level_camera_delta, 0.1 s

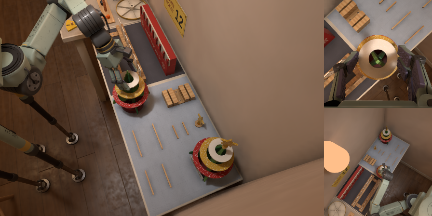R -97 659 462, 39 91 -16, -37 0 -93, 77. Base. Camera 859, 4 89 45, 100 -4 0

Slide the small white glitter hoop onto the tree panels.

R500501500500499500491 B500500500
